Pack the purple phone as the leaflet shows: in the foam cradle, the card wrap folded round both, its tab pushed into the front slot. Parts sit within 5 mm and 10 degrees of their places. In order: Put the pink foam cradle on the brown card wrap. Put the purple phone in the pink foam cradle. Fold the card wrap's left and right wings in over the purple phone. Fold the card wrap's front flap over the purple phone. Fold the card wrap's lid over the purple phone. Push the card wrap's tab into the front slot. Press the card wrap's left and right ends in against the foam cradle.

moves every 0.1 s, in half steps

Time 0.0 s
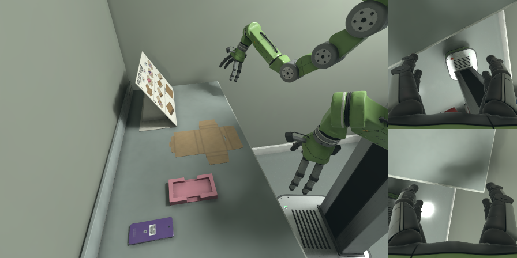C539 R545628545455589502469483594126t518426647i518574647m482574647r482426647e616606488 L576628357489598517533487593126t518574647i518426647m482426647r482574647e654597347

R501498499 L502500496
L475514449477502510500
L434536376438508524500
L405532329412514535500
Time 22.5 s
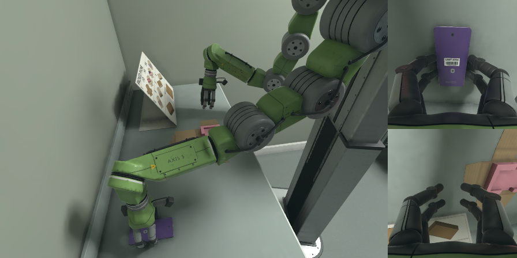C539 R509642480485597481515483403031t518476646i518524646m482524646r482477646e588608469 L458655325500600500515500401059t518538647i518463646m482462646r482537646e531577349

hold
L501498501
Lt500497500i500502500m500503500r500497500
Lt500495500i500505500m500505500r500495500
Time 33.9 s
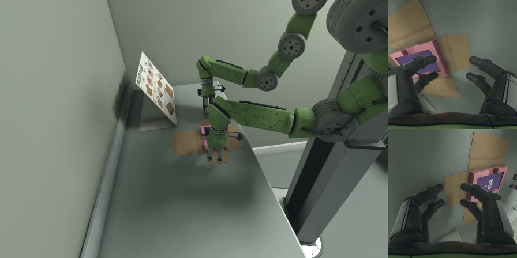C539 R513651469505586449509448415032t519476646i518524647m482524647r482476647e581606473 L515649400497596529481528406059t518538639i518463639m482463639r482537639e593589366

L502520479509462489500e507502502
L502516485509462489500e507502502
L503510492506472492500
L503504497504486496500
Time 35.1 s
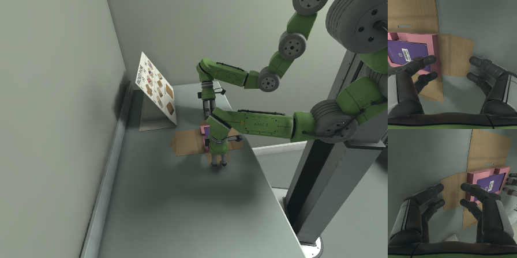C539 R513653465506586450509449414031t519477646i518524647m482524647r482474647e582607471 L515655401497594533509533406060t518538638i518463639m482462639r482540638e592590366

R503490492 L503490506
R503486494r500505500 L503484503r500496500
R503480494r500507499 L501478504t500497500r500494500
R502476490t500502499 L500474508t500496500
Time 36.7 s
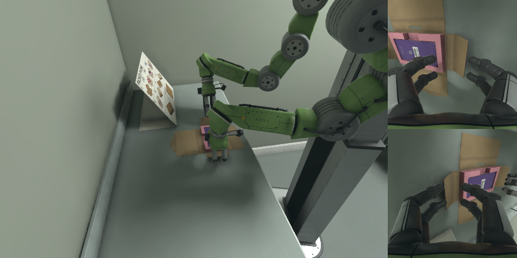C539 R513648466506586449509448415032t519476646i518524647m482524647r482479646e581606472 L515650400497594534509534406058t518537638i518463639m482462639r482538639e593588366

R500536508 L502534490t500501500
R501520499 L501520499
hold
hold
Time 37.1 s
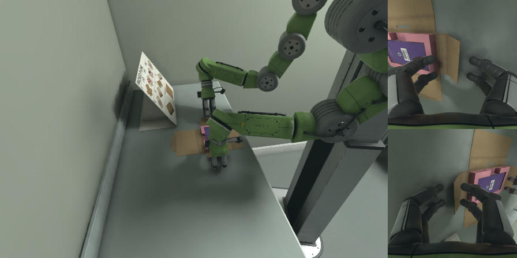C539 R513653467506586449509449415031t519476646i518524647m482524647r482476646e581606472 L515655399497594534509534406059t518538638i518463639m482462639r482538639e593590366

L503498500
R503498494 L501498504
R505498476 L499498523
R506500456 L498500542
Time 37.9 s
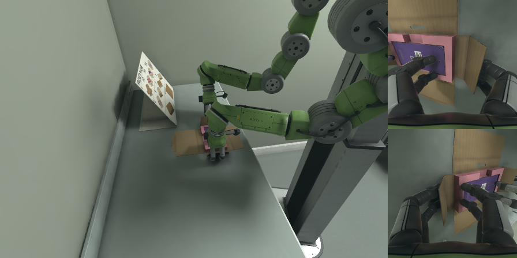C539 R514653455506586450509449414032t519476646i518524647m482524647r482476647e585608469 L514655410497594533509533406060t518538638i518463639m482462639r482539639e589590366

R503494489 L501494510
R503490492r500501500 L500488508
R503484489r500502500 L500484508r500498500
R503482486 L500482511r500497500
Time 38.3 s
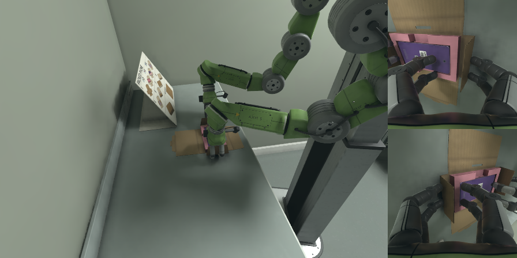C539 R514652454506586450509449414033t519475647i518524647m482524647r482474647e585608468 L514653412497594533509533406061t518539639i518463639m482462639r482540639e589590366

R505482482t500502500r500503499 L501482516t500498500
R505484479 L501482518
R504488478497500500500t499502500r500503499 L501486521506500500500r500496500
R502490479494500500500r500503500 L499486520510500502500t500498501
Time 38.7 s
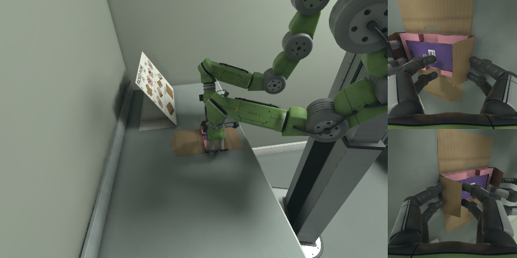C539 R515648450506586449509449415031t518476647i518524647m482524647r482476646e586607467 L514650415497594534509535407060t518538639i518463639m482462639r482539639e588589366

R503484486494500500500 L499480514511500500500
R502478493494500500500 L501476507511500500500t500499500r500497499
R503488486494500500500t501499500 L501486513513500502500t500501499r500498499
R507504475494500500500 L498502521510500502500t500503502i500496504m500497504r500502504
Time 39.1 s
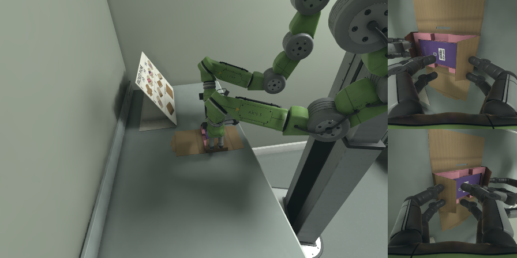C539 R515645447506584446509445417031t518477647i518524647m482524647r482477647e586607467 L513646418496591542509542410059t518537639i518463639m482462639r482536638e589588366

R518510481 L484506515t500504504r500504505
R528508495r500501500 L470504503494500500500r500504504
R535506503r500499500 L463504504482500498500t500505506i500497504m500497504r500505505
R534506504r500498500 L464502511472500496500t500504503i500499502m500499502r500503502
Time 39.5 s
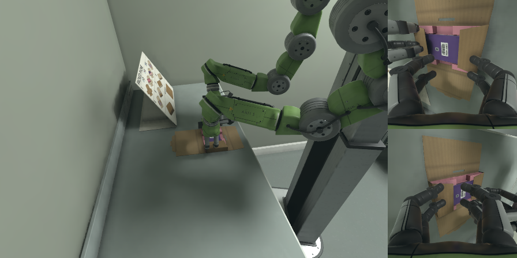C539 R520647445506583445509445417031t519477646i518524647m482524647r482478646e591608466 L508647421496592539509539408066t519540644i518458644m482458643r482540644e582589369

R521504502 L477506519468500497500t500510504i500495503m500495503r500509504
L490510525470500500500t500506503i500500502m500499502r500502502
L497510530476500500500t500510502i500495501m500494501r500505501
Rr500497501 L499512528480500499500t499508501
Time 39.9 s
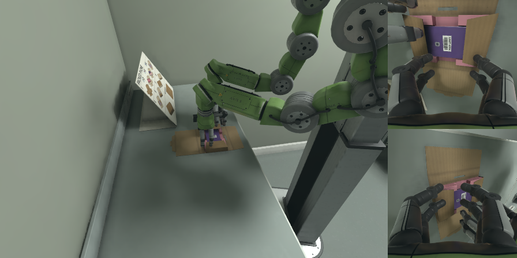C539 R523648445506583445509444417032t519476647i518524647m482524647r482478646e593608466 L505648425498598518510518402080t519550647i518454647m482454646r482547647e572586375

L499514528485500498500t499511500i500491500m500491500r500508499
Rr500497501 L499512525486500499500
Rr500497501 L499512517484500501500r500505500
R503498500501504499500r500496501 L501512507483500499500t499498500
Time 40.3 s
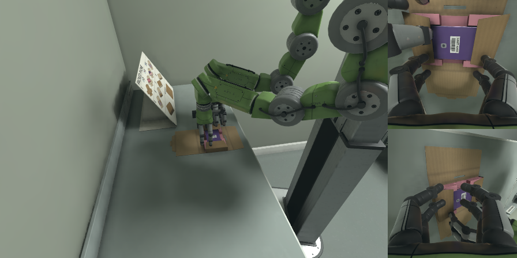C539 R522648445506583445509444417032t519476647i518524647m482524647r482478646e593608466 L504650429500600504510505401101t519563647i518446647m482446646r482554646e567585381

R510490505516524494500 L503508503489502500500t499495500
R518482511529546490500 Lt500494500i500499500
R531476515534558490500r500501500 Lt500495500
R540476514531560493500 Lt500495500
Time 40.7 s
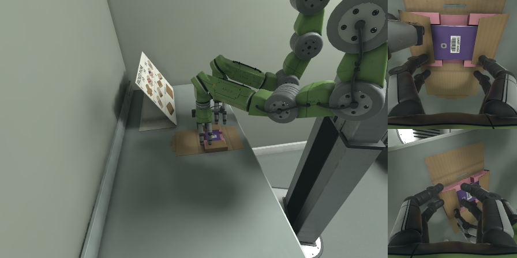C539 R525645448498591459482459411032t519476647i518524647m482524647r482474647e601608465 L504651430500600500509500400096t518558647i518446646m482445646r482555647e565584383

R546480512527562497500 Lt500496500
R549488506523562501500 Lt500497500i500499501
R552498501517562506500 L503506500
R551506496509560510500 L503508500t501498500
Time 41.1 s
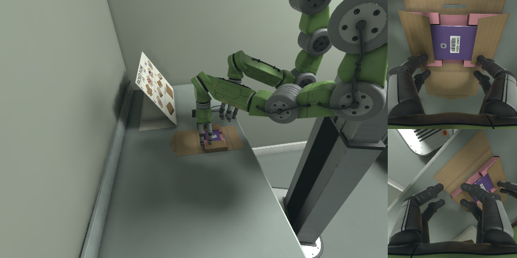C539 R535642450483596479443473422032t519476647i518524647m482524647r482476647e618606465 L504651430500600500509500400093t518555647i518446646m482445646r482555647e565584383

R548514493502560514500 L504510499497500500500
R543522490498560518500
R533530489493560522500 L504512499i500498500
R523532490488560525500 Lt500500501
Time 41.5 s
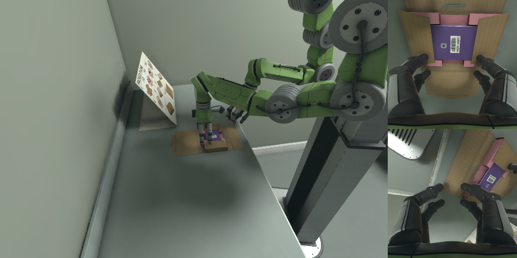C539 R543647448465593490419465453032t519476647i518524647m482524647r482476647e638600475 L504651430500600501509501400092t519553646i518446646m482445646r482555647e565584383

R513528491481560526500 L504512499494500500500t500501500
R506522495478556526500 Li500497501
R502514496484534518500
hold
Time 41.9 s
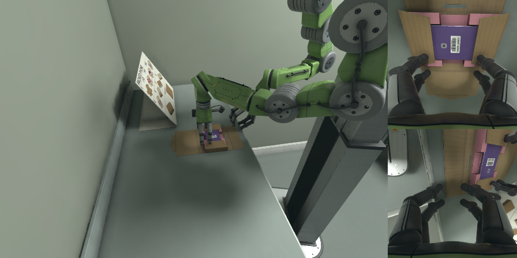C539 R544651447448585494415448489032t519476647i518524647m482524647r482476647e643594489 L504651430500600500509500400093t519554647i518446646m482445646r482555647e565584383

R500502497499502501500
hold
Lt499501500i500496501
hold
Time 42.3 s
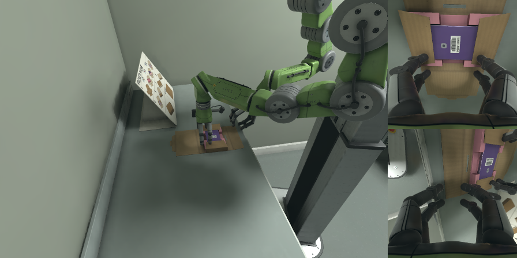C539 R544651447447585494416447491032t519476647i518524647m482524647r482476647e643594490 L504651430500600500509500400093t519554646i518446647m482445646r482555647e565584383

hold
R499502501 Li500496500
R497504503
hold
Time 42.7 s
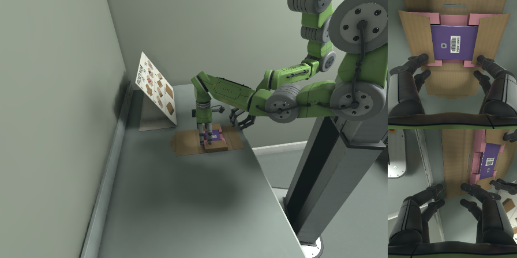C539 R544651447447585494416447491032t519476647i518524647m482524647r482476647e644594489 L504651430500600500509500400094t518555646i518446647m482445646r482555647e565584383

Lt501500500
Li500496500
hold
R494504500500502500500 Li500495500
R489514500
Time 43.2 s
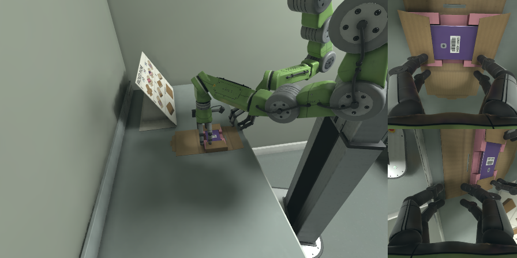C539 R544652447447585495416447491032t519476647i518524647m482524647r482476647e643594489 L504651430500600500509500400094t519555646i518445646m482445646r482555647e565584383

R482516498500502500500 Lt500500501
R476510498
R479500498
R489492500 Li500497501
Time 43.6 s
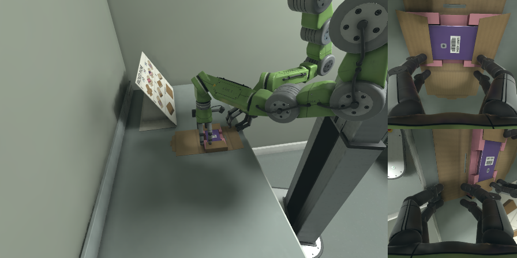C539 R540653447448585495415447492032t519476647i518524647m482524647r482473647e641597485 L504651430500600500510500400097t519555647i518443646m482445646r482555647e565584383

R492486500r500503500
R492480500 Lt500500499i500499501
R490474498r500506499 Li500500501
R487470498r500507498 Li500501501
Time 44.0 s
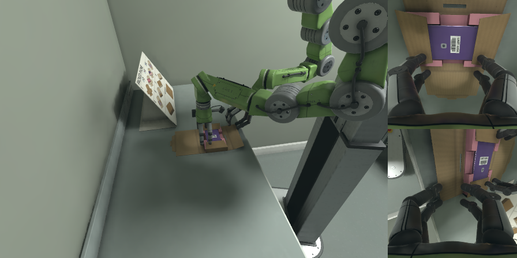C539 R539649447448585495415448492033t519474647i518524647m482524647r482471648e641597485 L504651430500600500510500400098t519555646i518442647m482445646r482555647e565584383

R482468498t499502500r500508498 Li500502501
R473466498t499503500r500509498
R466468496r500510498 Li500503501
R461476496t500503499r500512498 Li500504501
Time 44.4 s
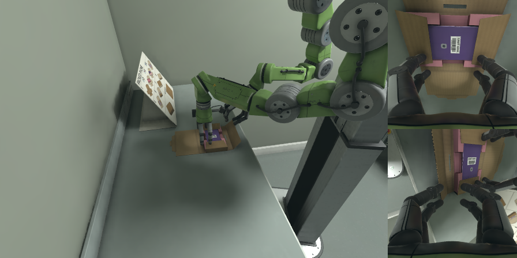C539 R535642446448585495415448492030t518477647i518524647m482524647r482474647e638599481 L504651430500600500510500401097t519555646i518442647m482445646r482555647e565584383

R458486495t500502499 L503512497t499500500
R458490495t500499500r500508498 Li500505501
R487496498
R542510505t500498500r500502499 Li500505501
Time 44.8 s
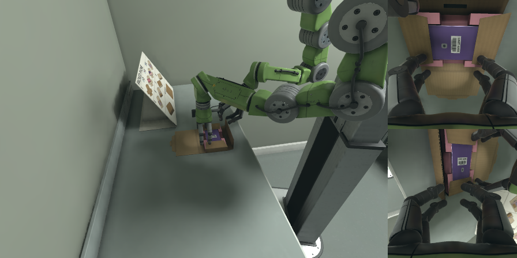C539 R531641446448585495415447492030t518477646i518524647m482524647r482481645e632602477 L504651430500600500509500400097t518555646i518443646m482445646r482555647e565584383

R575528507500500500500r500501500
R569548507t500499500r500499500 Lt500499501i500506501
R544554503r500496501 Lt501499501
R517548501r500495501 Li500507501
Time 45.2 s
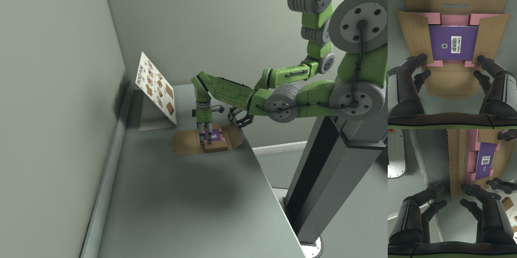C539 R543650447448585495415447492032t518476646i518524647m482524647r482479646e642595487 L504651430500600500510500400096t518555647i518443646m482445646r482555647e565584383

R486530497r500496501 Lt501499500
R455514495
R439502493
R441500492 Li500507502
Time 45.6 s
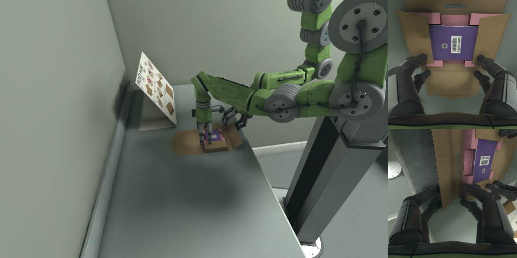C539 R534653446448585495415447492032t518476646i518524647m482524647r482477646e638599481 L504651430500600500509500400096t519555647i518443646m482445646r482555647e565584383

R455500493 Li500508502
R473500498
R486496499498500504500
R492490500500500511500 Li500509502
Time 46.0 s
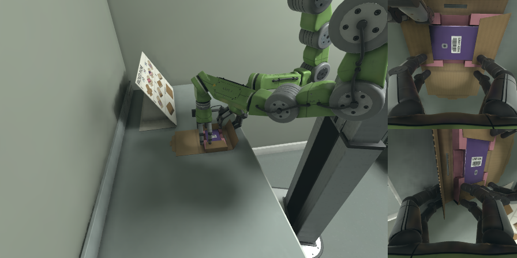C539 R529653446447584494416446492034t518474647i518524647m482524647r482474647e634602477 L504651430500600500510500400095t519555647i518443646m482445646r482555647e565584383

R490484498499502517500t500503499i500496499m500496499r500505499
R490480498499502517500t500507498i500491497m500491497r500510497
R486478497498500518500t500510497i500487496m500487496r500515496 Lt500500499i500509501
R483480496499500520500t500506499i500495499m500495499r500509498
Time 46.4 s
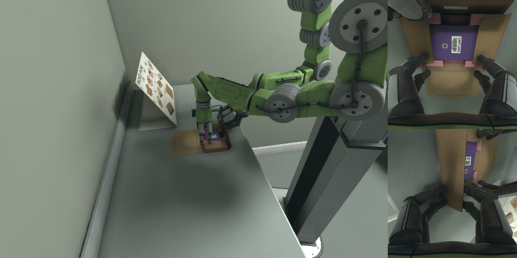C539 R527649446437577494423437493017t518481645i518514644m482514644r482480645e636600480 L504651430500600500510500400095t519555646i518444647m482445646r482555647e565584383

R480484496499500520500t500503500i500498500m500498500r500506499 Li500510501
R479486498498500518500i500501501m500501501r500504499
R482482498499500514500t500499500i500502501m500502501r500503499
R490476498500500508500t500499500i500504501m500503501r500503499 Lt499499501
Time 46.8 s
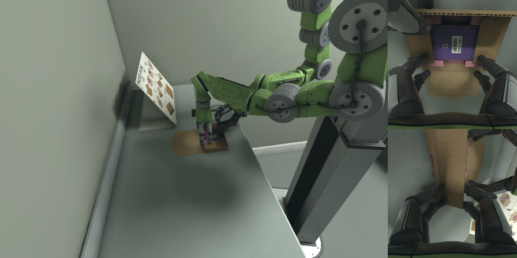C539 R523646445429570494430429494021t518478646i518515645m482515645r482476647e637599481 L504651430500600500510501400095t519555646i518445646m482445646r482555647e565584383

R486480497t500499500i500504501m500504501r500503499
R475494496i500504501m500504501
R470508497t500501500r500505499
R473512498r500508499
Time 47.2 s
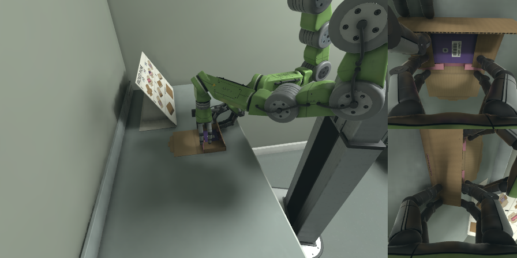C539 R520646445429570493430429494028t518475646i518519646m482520646r482472648e635601479 L504651430500600500510500401091t518554647i518448646m482445646r482555647e565584383

R483510496t500505500i500498500m500498500r500510498
Rm500497499 Lt501500500i500505501
Rt500503500m500497499
R490504498t500501500i500499500m500499500r500506499 Lt501501500i500503502
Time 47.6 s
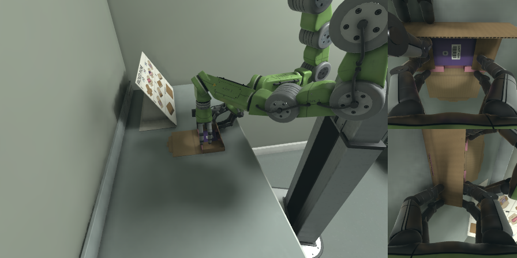C539 R519647445429570493430429493025t518478646i518518646m482519646r482474647e634601478 L504651430499600500510500400090t519554647i518449647m482445646r482555647e565584383

R490504498i500501500r500505499
R493500498t500500501i500502500m500501500r500504499 Li500502502
R497492497500500503500 Li500501501
R497486497500498503500m500501500 L504514496496500498500i500500501
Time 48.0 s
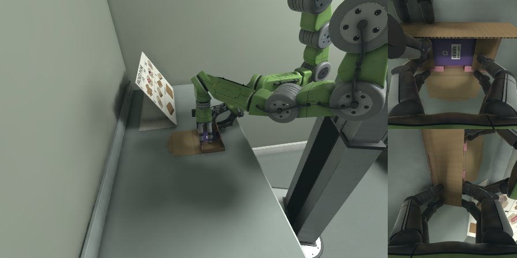C539 R519645445429570493430428493027t518477647i518520646m482520646r482474647e635601478 L504651430500600500510500400091t519555647i518448647m482445646r482555647e565584383

R493482498
R494484500500500503500 Li500499500
R494486500500500506500t500500499i500502500m500502500r500502499 Lt499500500
R497494500500500511500t500499500i500504501m500503501r500499500 Li500498500
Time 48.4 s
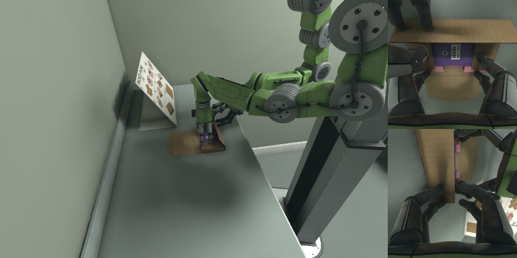C539 R518642445427568492433426493028t518477646i518521646m482522646r482477646e635601478 L504651430500600500510500400092t518555647i518448647m482445646r482555647e565584383

R499500501498500521500
R500506500498500527500t500499500m500502500 Li500498501
R500508500498500527500t500499500 Li500497501
R499510499499500523500
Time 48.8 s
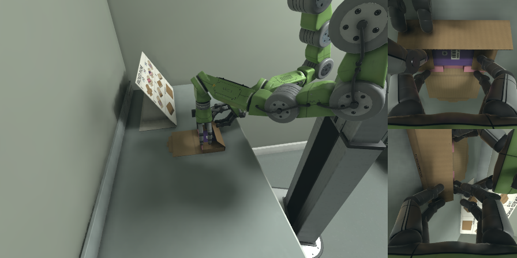C539 R518643445416554491446416494031t518477646i518524647m482524646r482476646e639599482 L504651430500600500510500400092t518555647i518447647m482445646r482555647e565584383

R497510500498500515500
R497510500498500510500t500498501 Li500496500
R494508500 Lt501500499
R494506500 Li500495500
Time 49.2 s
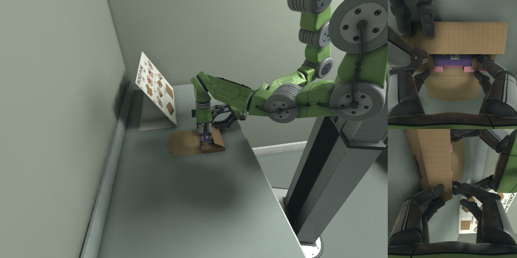C539 R517644444413549491452413495030t518477646i518524647m482524646r482476646e639599483 L504651430500600500510500400093t518555646i518447646m482445646r482555647e565584383

Rt501497501
R499502501t501497501
hold
Rt500496501 Lt500500501i500495501
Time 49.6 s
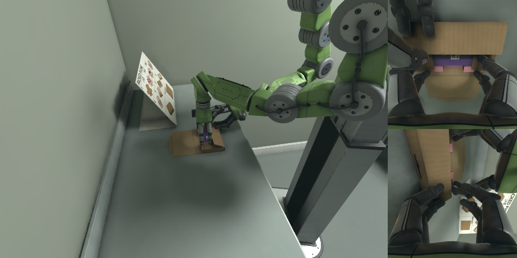C539 R517644444413549491452413495031t519477647i518524647m482524646r482476646e639599483 L504651430500600500510500400093t519555646i518446646m482445646r482555647e565584383

Li500494501
hold
Lt499500500i500495500
L503506497
R499504499500498497500t500495500 L497488497
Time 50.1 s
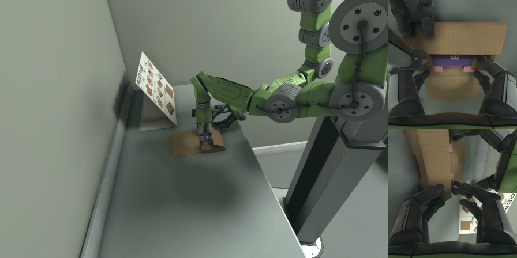C539 R517644444413549491451413495031t519477647i518524647m482524646r482476646e639599483 L504651430500600500510500400095t518555647i518444647m482445646r482555647e565584383

R497506500500498494500 L486468497
R496508501502500490500 L468460497
R494512500502500487500 L455468493500492500500t500496500i500502500m500505500r500497500
R493514498503500486500t499495502 L445484485500470500500t501490500i500509500m500510500r500491500
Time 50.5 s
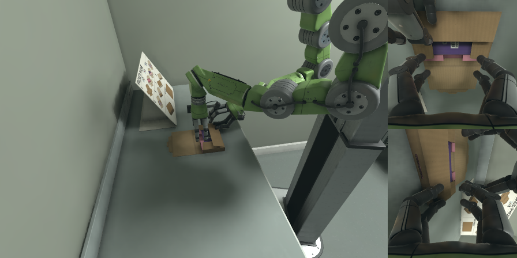C539 R516646444416554491446416495031t519477645i518524647m482524646r482478646e638600481 L498644429500600499512499401097t518554647i518441647m482446646r482554647e560581385

R493512498502500487500r500497501 L444494478499448499500t501489499i500511500m500513497r500489498
R494512497 L444504475499438499500t500492498i500511499m500513492r500489494
Rr500494502 L446510474501438499500i500511495m500513486r500488488
R496510498501500501500t500494502r500493502 L449516471500438500500t500497496i500512490m500511487r500487486
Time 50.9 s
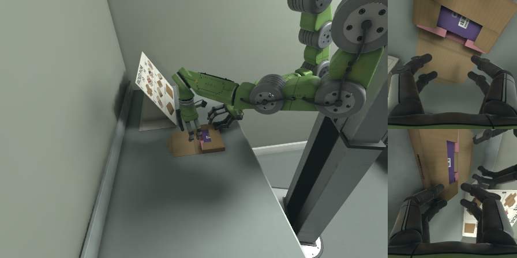C539 R516646444420559491442419494031t518477646i518524647m482524646r482481645e636601479 L487645424502600499550498413072t518543645i518455645m482464638r482539641e552578387

R496512498500500503500t500493502r500492502 L449518468499438499500t500495493i500513485m500504493r500496493
Rr500491502 L449520468499438499500t500492490i500510489m500503497r500497495
R496514498500500503500r500490502 L449524471499438499500t500490489i500504494m500501499r500498498
R496514498500500506500r500489503 L452528471499438499500t500493496i500500501r500498499
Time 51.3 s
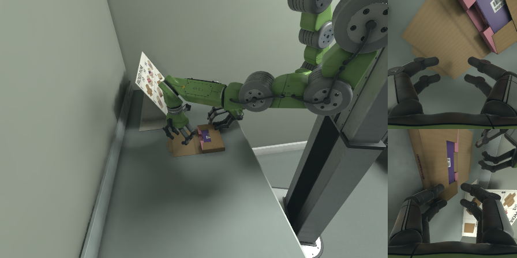C539 R516646444419558491442418494031t518477646i518524647m482524646r482480646e636601480 L477649418505600499583496444048t518533634i518469631m482470631r482531631e542575387

Rt500492502r500488503 L456530473499438499500t500498503i500507498m500508498r500492497
L463530477497438500500t500504502i500501499m500501500r500499499
Rr500487503 L471530483497438500500t500500496m500499501r500501500
Rr500486503e497500497 L482526489497438500500t500498497i500502499m500501500r500499500e480502499
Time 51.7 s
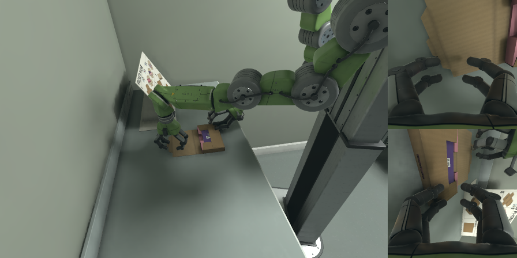C539 R516646444418557491444418494031t518477646i518524647m482524646r482480646e636600480 L469655413506600500599494486046t518533634i518471630m482472630r482528630e534573387

Rt500491502r500485503 L492520494497446500500t500494498i500510496m500509497r500491497e490508498
Rr500485503 L497510497500468500500t500499498i500499500m500498500r500501500e499506499
Rr500484502 Lt500500498e501504499
Rt501491502r500483502 Lr500506502
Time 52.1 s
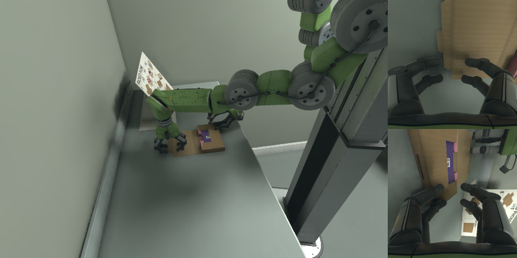C539 R516646444418557491444418493031t518477646i518524647m482524646r482480646e636600480 L468657413507600501599493512041t518529630i518473630m482473630r482527630e533573387

Lt500501500
Rr500482502
hold
Rr500482503 L496502498
Rr500481503 L494502497
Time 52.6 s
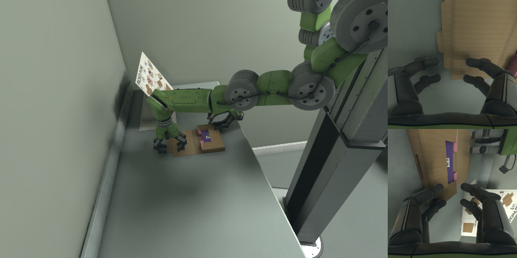C539 R515646444418557491444418493032t519476647i518524647m482524646r482479646e636600480 L468658413507600501599493511044t518530630i518470630m482470630r482530630e533574387

Rt500491502 L496502498
Rr500481503
Rr500481503
Rr500480502
Rt500492502 L503508497500498497500
Rr500480502 L507518493499498493500
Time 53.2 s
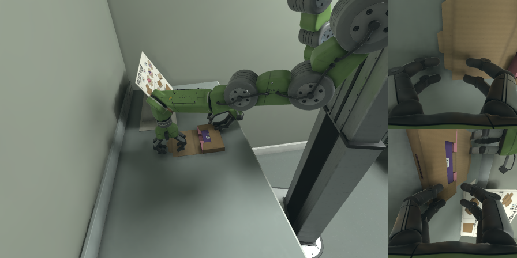C539 R515646444418556491444417493033t518475647i518524647m482524646r482478647e636600480 L468658413507600501599493512044t518530630i518470630m482470630r482530630e532574387

L517518495500498492500
L526508498
Rt500493502r500479502 L521500499
L513498499
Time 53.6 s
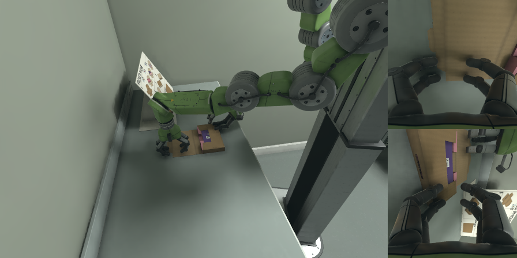C539 R515646444418556491444417493033t518475647i518524647m482524646r482478647e636600480 L471660412510599501599490513048t518530630i518466631m482470630r482530630e534574386

L507492499
Rt500493501 L504482499i500507499
L504472499
Rr500478502 L507464499i500509498
